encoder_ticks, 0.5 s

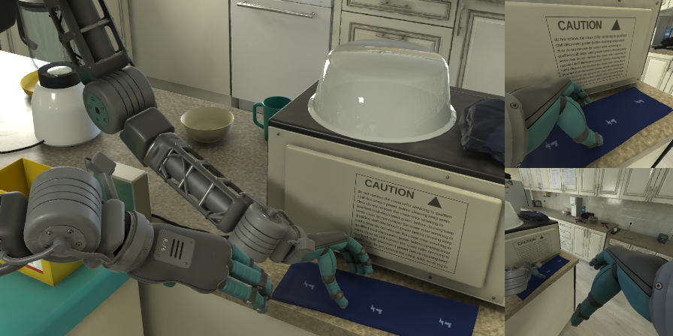R joints 24 25 -31 101 46 -58 24, 559 -50 1182, -6 49 -87, 95 30 10, 96, tips 15 -12 123, 21 106 124, 4 106 125, -13 107 122. L joints 17 2 -15 56 -53 -61 132, 611 304 943, 54 9 -84, -8 -98 -16, 71, tips 15 -4 125, 21 -90 125, 4 -90 125, -12 -91 122. Torso joints 723. Camera 903 -564 1699, -43 75 -50, 87 50 0
2318,2331,1691,3202,2568,1386,2323,96,15,-12,123,21,106,124,4,106,125,-13,107,122,2247,2068,1873,2686,1448,1351,3545,71,15,-4,125,21,-90,125,4,-90,125,-12,-91,122,723

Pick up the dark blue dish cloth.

2318,2331,1691,3202,2568,1386,2323,96,15,-12,123,21,106,124,4,106,125,-13,107,122,2263,2064,1869,2638,1434,1368,3577,71,15,-4,125,21,-90,126,4,-90,125,-13,-91,122,723
